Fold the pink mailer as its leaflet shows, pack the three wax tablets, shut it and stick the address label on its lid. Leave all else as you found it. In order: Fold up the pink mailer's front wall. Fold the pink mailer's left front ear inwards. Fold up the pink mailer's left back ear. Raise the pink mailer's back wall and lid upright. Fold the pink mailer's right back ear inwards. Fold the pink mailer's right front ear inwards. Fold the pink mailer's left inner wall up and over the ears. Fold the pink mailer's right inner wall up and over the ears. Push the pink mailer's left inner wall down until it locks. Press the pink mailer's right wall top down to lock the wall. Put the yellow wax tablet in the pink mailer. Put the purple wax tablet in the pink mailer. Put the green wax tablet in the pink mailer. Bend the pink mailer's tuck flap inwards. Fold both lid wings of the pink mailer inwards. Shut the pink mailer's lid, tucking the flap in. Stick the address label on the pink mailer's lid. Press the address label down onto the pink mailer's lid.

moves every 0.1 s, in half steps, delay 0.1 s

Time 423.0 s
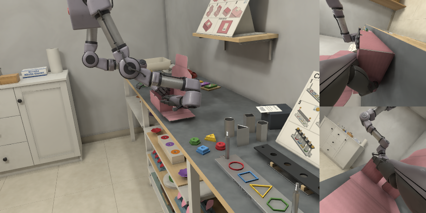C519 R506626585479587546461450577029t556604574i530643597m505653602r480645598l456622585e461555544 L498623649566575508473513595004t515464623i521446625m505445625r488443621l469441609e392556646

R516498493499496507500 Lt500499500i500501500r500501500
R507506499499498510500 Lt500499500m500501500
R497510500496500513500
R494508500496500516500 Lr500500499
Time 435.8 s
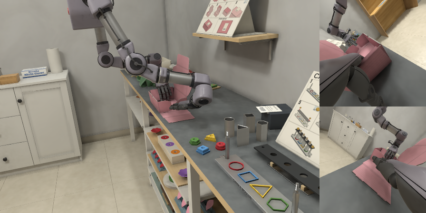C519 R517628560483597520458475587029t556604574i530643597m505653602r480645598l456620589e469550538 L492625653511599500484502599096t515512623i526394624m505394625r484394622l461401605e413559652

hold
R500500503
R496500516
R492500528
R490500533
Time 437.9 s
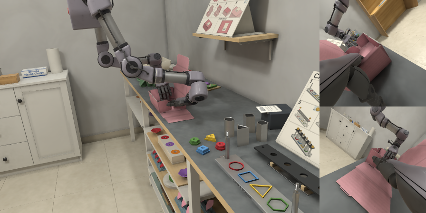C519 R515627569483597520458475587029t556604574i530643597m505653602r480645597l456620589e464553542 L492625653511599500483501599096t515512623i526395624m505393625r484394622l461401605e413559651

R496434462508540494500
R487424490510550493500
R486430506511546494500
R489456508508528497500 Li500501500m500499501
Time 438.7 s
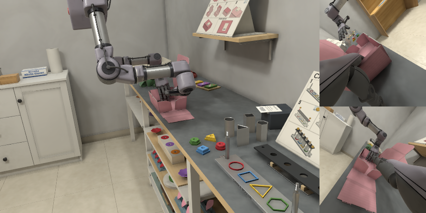C519 R514609562497595531492469595029t556604574i530643597m505653602r480645598l456620588e443551516 L492625653511599500483501599096t515512623i526394624m505393625r484393622l461401605e413559651

Li500502500
Li500503501
Rt503498501i500498502m500499501 Li499505502m500500501
Rt518482511i499490511m500478517r501491508l500499500 Li499508503
Rt521454529i497477520m500431522r505456523l504481512 Li499507502
Rt501425544i496468523m500399491r508411507l513440510
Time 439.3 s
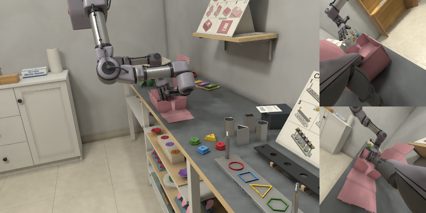C519 R514609562497595531492469595029t566596579i530638603m505641613r480640602l457618590e444551516 L492625653511599500483502599096t515512623i526397625m505393625r484394622l461401605e413559651

Rt459409541i497476515m500417460r508407463l516422480
Rt444427524i498482509m500457451r504440451l512441461
Rt456456506m500490472 Li499505501
Rt476479497r500498490
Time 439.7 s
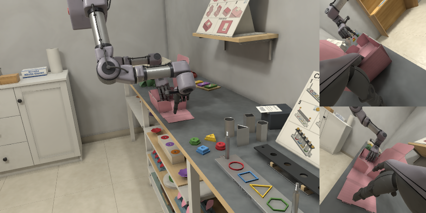C519 R514609562497595531492469595060t532502626i526608623m505544580r489540575l473539571e444551516 L492625653511599500483502599096t515512623i526398625m505394625r484394622l461401605e413559651

Rt489491497r500500494l500499494 Li499506501
Rm500500499l500500495 Li499507502
Rr500501496
Li499508502
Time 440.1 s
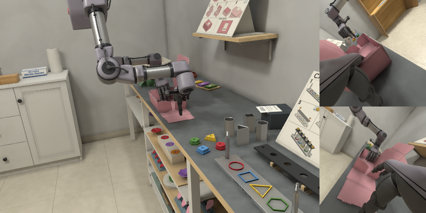C519 R514609562497595531492469595071t516488623i526605625m505544575r489540567l473538560e444551516 L492625653511599500483502599096t515512623i525399626m505394625r484394622l461401605e413559651

hold
Li499508502
Lm500498500
Li499508502
Rt500504501i500497501
R500504500497500500500t499510501i499492501
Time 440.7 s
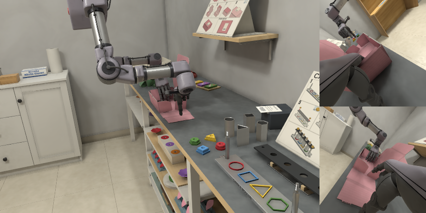C519 R514609562497595531492469595071t515488623i526605625m505544574r489540566l473538559e444551516 L492625653511599500483502599096t515512623i525399626m505394625r484394622l461401605e413559651

R503510500496502499500t500513502i499489501
R504514501496504499500t500513499i499489500 Lm500497500
R503514500494504500500t500512493i499490496
R501514501t500511489i499490492 Li499507501
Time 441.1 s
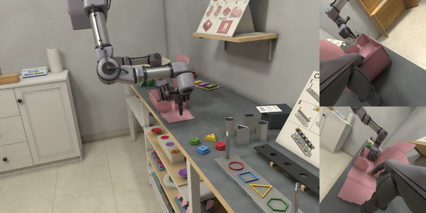C519 R515611562498596529493471595053t515500624i525593626m505544574r489540566l473538559e443551518 L492625653511599500483502599096t515512623i525399626m505394625r484394622l461401605e413559651

R501514501494502500500t500510486i499490488
R503514500494504500500t500507491i499490487
R503514500494504500500t500504494i500496493 Li499508502
R503514500494502500500t500503498i500496496 Li499510503m500497500
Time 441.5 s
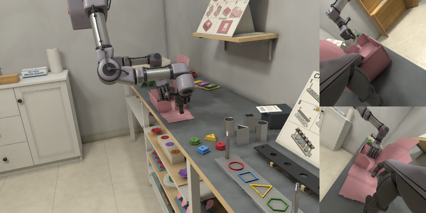C519 R515614562499597525495475597030t515515610i524577612m505544574r489540566l473538559e443553521 L492625653511599500483502599096t515512623i526399625m505394625r484394622l461401605e413559651

R504514501494502500500t500503499i500499500 Li499511503
R504514501494504500500t500499500i500501500 Li499509502
R503514500494504500500t500501500i500499500
R501514501494502500500i500499499 Li499507501
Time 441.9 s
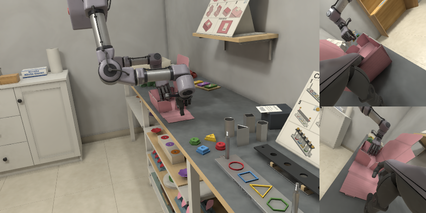C519 R516617562499598521497479598028t515517609i524576610m505544574r489540566l473538559e443554523 L492625653511599500483502599096t515512623i525400626m505393625r484394622l461400604e413559651

R501514501494502500500t500501500 Li499506501m500501500
R501514501496502499500 Lm500502500
R503514500496504499500
R503514500494504500500 Lm500502500
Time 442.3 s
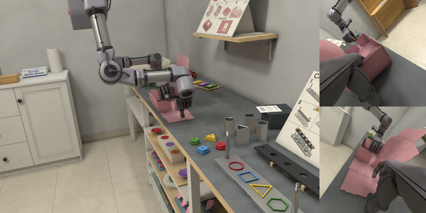C519 R517621562500598518499482598027t515517609i523575609m505544574r489540566l473538559e443555526 L492625653510599500483502599096t515512623i525399626m505392625r484394622l461400604e413559651

R504514501494504500500
R504514501494502500500
R503514500494502500500 Li499508502
R500512500
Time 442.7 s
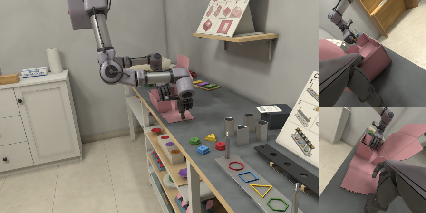C519 R517623562500599514501486599027t515517609i523575609m505544574r489540566l473538559e444555528 L492625653510599500483502599096t515512623i525399626m505393625r484394622l461400604e413559651

hold
R500500500499500499500
hold
hold
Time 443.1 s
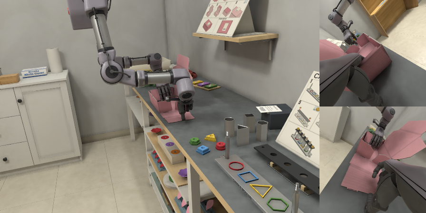C519 R518625562500599512502488599027t515517609i523575609m505544574r489540566l473538559e444556529 L492625653510599500483502599096t515512623i525400626m505393625r484394622l461400604e413559651

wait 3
R497502500
hold
hold
Li499507501
hold
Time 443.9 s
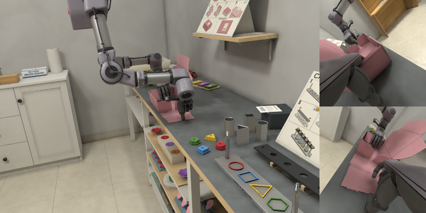C519 R517625562501599512502488599027t515517609i523575609m505544574r489540566l473538559e444556529 L492625653510599500483502599096t515512623i525399626m505393625r484394622l461400604e413559651

hold
Li499508502
Li499510502
hold
hold
Li499510502
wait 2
R500510500
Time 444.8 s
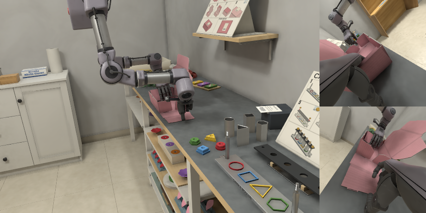C519 R517625562501599512502488599027t515517609i523575609m505544574r489540566l473538559e444556529 L492625652510599500483502599096t515512623i525400626m505394625r484394622l461400604e414559651

R500520500
R500522500
R499518501
R500510506
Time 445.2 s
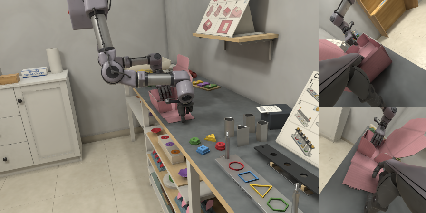C519 R517628562500599512502488599027t515517609i523575609m505544574r489540566l473538559e445556530 L492625652510599500483502599096t515512623i525400626m505394625r484394622l461400604e414559651

R499504510
R496504513
R494504514
hold
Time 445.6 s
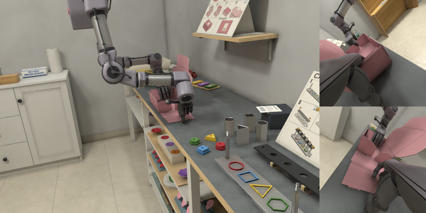C519 R518629564501599512502488599027t515517608i523575609m505544574r489540566l473538559e445556532 L492625652510599500483502599096t515512623i525400626m505394625r484394622l461400604e413559651

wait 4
Rt501501501
Rt501502501
R496504504
R494502506
R496502507
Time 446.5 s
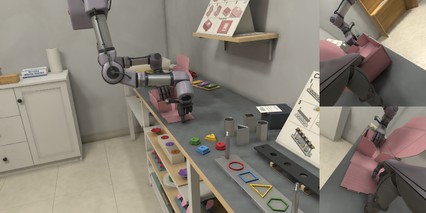C519 R517629564501599511502489599027t515517608i523575609m505544574r489540566l473538559e444557533 L492625652510599500483502599096t515512623i525400626m505394625r484394622l461400604e414559651

Rt501502501
R496498504504500501500t501503501
R496494504
R496486504511500500500t502504500
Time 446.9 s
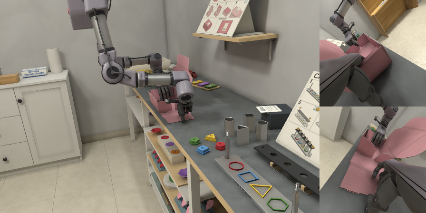C519 R517628565501599512502488599029t515516609i523575609m505544574r489540566l473538559e444557533 L492625652510599500483502599096t515512623i525400626m505394625r484394622l461400604e414559651

R497478503520498500500
R496468501530496499500t502505498
R496462501537494500500t502506498
R494462503535494501500t502507498
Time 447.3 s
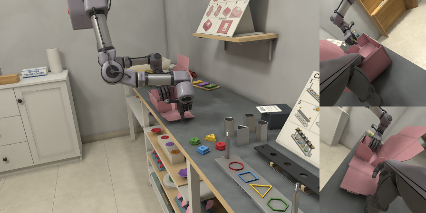C519 R517624565501597524500476597030t515515610i523575609m505544574r489540566l473538559e445555527 L492625652510599500483502599096t515512623i525401626m505394625r484394622l461400604e414559651

R496462507533496501500
R496474507521498501500t502507499
R497490506510500501500
hold
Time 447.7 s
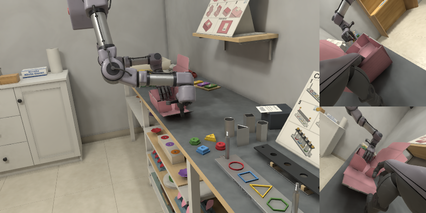C519 R516616566499590544497456590027t515517608i523575609m505544574r489540566l473538559e447552521 L492625652510599500483502599096t515512623i525401626m505394625r484394622l461400604e413559651

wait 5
Rt502504500
hold
hold
hold
hold
R493484513511498500500
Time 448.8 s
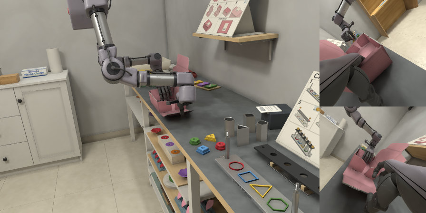C519 R516616566499589545497455589026t516518608i523575609m505544574r489540566l473538559e447552520 L492625652510599500483502599096t515512623i525401626m505394625r484393622l461400604e414559651

R490466518521496501500
R489454523527496501500
R490448524533496501500t499499500
R490442530530496501500t498497500
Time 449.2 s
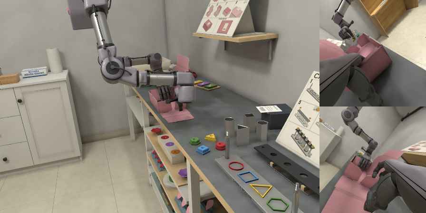C519 R515608570497582558495442582023t517522608i523575609m505544574r489540566l473538559e447551519 L492625653510599500483502599096t515512623i525400626m505394625r484394622l461400604e414559651

R489442540521498501500t498496500
R484446552516498501500
R482452561513498501500
R482458572
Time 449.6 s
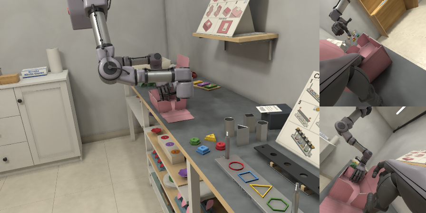C519 R512596580495572569495431572027t515518608i523575609m505544574r489540566l473538559e445551518 L492625652510599500483502599096t515512623i525401626m505394625r484393622l461400604e414559651

R480466576
R480478579
R480486579
R482496569
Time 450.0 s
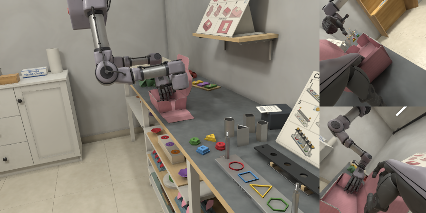C519 R508590596495571570494430571027t515518608i523575609m505544574r489540566l473538559e439555526 L492625652510599500483502599096t515512623i525400626m505394625r484394622l461400604e414559651

R486502557
R491502534
R499500507
R504492476
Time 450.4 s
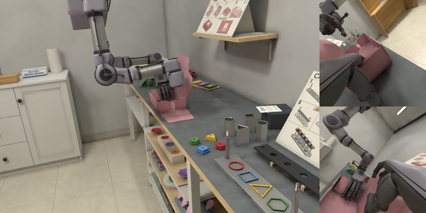C519 R505589606494571570494430571027t515518608i523575609m505544574r489540566l473538559e435558538 L492625653510599500483502599096t515512623i525400626m505394625r484394622l461400604e414559651

R511486449
R520480421496500499500
R527482400493498499500
R533502391492494497500
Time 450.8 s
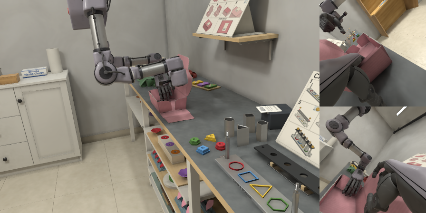C519 R508586593495572569494431572027t515518608i523575609m505544574r489540566l473538559e438556527 L492625653510599500483502599096t515512623i525400626m505394625r484394622l461400604e414559651

R534526393490490496500
R534540393490488496500
R534542393490488496500
R534544395490488496500
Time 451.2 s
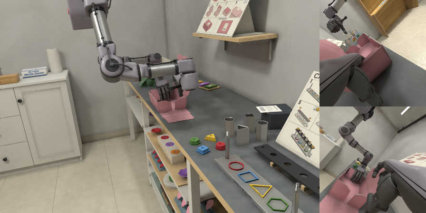C519 R516592570492577563487436576027t515517608i523575609m505544574r489540566l473538559e448548513 L492625652510599500483502599096t515512623i525401626m505394625r484394622l461400604e413559651

R531548401487490496500
R527564411483492497500
R521574428482494499500
R511552463487496499500
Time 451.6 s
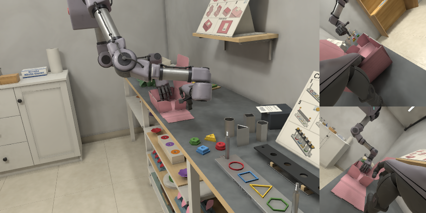C519 R522603550491582556480444580027t515517608i523575609m505544574r489540566l473538559e462544513 L492625652510599500483502599096t515512623i525401626m505394625r484394622l461400604e413559651

hold
R499506499
hold
hold
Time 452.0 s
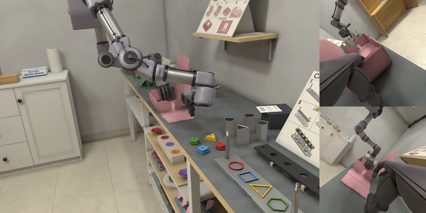C519 R523608546491585552479447582027t515517608i523575609m505544574r489540566l473538559e468543516 L492625652510599500483502599096t515512623i525400626m505394625r484394622l461400604e414559651

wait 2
Rt500499502i500502503m500500501
Rt500495509i500508511m500501514r500499505l500499502
Rt500485515i501520515m500515536r500503528l501497516
Rt500475513i502525511m500547547r498531552l498513540
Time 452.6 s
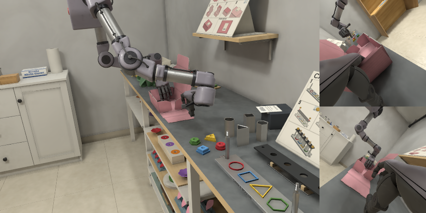C519 R523608546491585552479447582032t515514614i524581617m505543582r489539569l473537561e467543516 L492625652510599500483502599096t515512623i525400626m505394625r484394622l461400604e414559651

Rt500477507i502521504m500559536r496559549l491546546
Rm500547515r495557528l486567526
Rt500494499m500523501r497538505l489552504
Rm500508499r498517498l495523495
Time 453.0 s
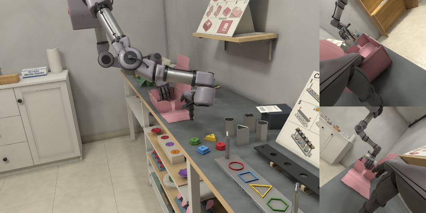C519 R523608546491585552479447582096t515490624i526606624m505601626r485595624l463588609e467543516 L492625652510599500483502599096t515512623i525400626m505394625r484394622l461400604e413559651

Rl499507497
Rl500502499
Rl500502499
hold
hold
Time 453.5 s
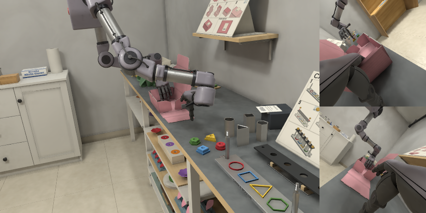C519 R523608546491585552479447582096t515488623i526606624m505606625r484606622l461600604e467543516 L492625652510599500483502599096t515512623i525400626m505394625r484394622l461400604e413559651

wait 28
Rm500499500
Rm500485500r501492501l500498501
Ri500499500m500453485r503463496l504480506
Rm500445465r505438470l511449497
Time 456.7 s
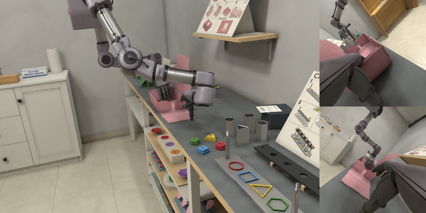C519 R523608546491585552479447582096t515488623i526606624m505603625r484605622l460602603e467543516 L492625652510599500483502599096t515512623i525400626m505394625r484394622l461400604e413559651

Rm500457453r504446450l512438470
Rm500481463r502471453l508458452
Rr500494472l503484462
hold
